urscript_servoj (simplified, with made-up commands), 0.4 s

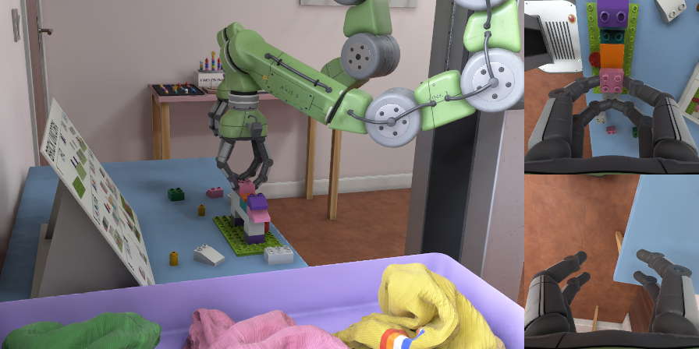R joints 62 -15 57 76 107 163 35, 261 -535 100, 0 0 -100, 99 17 0, 70, tips 18 -43 147, 18 44 147, -18 43 147, -18 -43 146. L joints -41 -13 64 64 117 152 -24, 388 -72 105, 0 0 -100, 100 -4 0, 25, tips 18 20 146, 18 -21 146, -18 -4 141, -18 5 141. Torso joints 641. Base. Camera 749 996 460, -34 -90 -29, -94 35 3
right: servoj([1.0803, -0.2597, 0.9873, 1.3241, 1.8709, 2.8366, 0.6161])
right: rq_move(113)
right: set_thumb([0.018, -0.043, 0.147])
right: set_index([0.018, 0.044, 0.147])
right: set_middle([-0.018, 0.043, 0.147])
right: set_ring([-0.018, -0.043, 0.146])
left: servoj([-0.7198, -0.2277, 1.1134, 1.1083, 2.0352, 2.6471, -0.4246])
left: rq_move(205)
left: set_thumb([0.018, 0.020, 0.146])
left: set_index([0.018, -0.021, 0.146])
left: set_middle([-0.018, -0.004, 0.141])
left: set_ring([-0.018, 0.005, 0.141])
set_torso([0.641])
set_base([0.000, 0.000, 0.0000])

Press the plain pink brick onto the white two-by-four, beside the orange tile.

right: servoj([1.0788, -0.2580, 0.9880, 1.3215, 1.8694, 2.8373, 0.6166])
right: set_index([0.018, 0.043, 0.147])
left: servoj([-0.7176, -0.2196, 1.0605, 1.1361, 2.0683, 2.6098, -0.3956])
left: rq_move(235)
left: set_thumb([0.018, -0.011, 0.131])
left: set_index([0.018, 0.022, 0.122])
left: set_middle([-0.018, 0.019, 0.126])
left: set_ring([-0.018, -0.019, 0.126])
